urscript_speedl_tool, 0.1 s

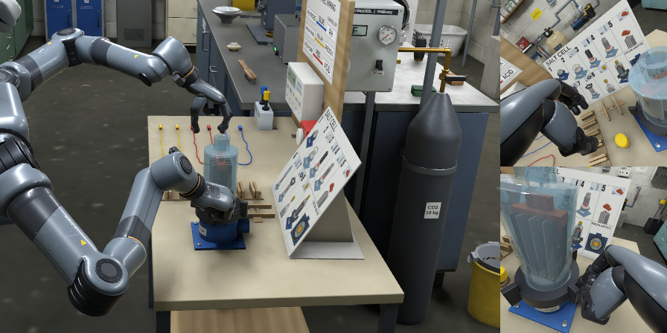R -37 790 1528, -4 89 46, 99 -1 11, 0, tips 24 43 81, 23 47 124, 6 44 75, -13 40 66. L -68 643 1741, -1 100 0, -96 0 -27, 50, tips 17 -13 124, 27 -80 125, 6 -80 124, -13 -40 67. Camera 1744, 2 39 92, 100 -6 0

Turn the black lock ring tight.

speedl(in_tool([0.029, -0.067, -0.039, -0.11, 0.00, 0.20]), a=5) # right
rq_move(255) # right
set_thumb([0.000, 0.000, 0.000]) # right
set_index([0.000, 0.000, 0.000]) # right
set_middle([0.000, 0.000, 0.000]) # right
set_ring([0.000, 0.000, 0.000]) # right
speedl(in_tool([-0.001, 0.000, 0.000, 0.00, 0.00, 0.00]), a=5) # left
rq_move(122) # left
set_thumb([0.000, 0.000, 0.000]) # left
set_index([0.000, 0.000, 0.000]) # left
set_middle([0.000, 0.000, 0.000]) # left
set_ring([0.000, 0.000, 0.000]) # left
